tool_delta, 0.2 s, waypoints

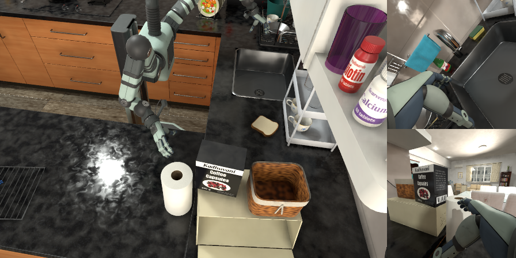R -54 836 664, 79 57 -21, -6 -26 -96, 81, tips 13 -31 89, 18 110 90, 3 110 91, -11 111 88. L 412 813 1518, 0 100 0, -99 0 15, 81, tips 13 10 103, 18 -89 104, 3 -89 105, -11 -90 102. Camera 995, 2 75 66, 100 -2 0

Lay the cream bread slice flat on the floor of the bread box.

R482514496490506515500t500500500i500500500m500500500r500500500 L500500500500500500500
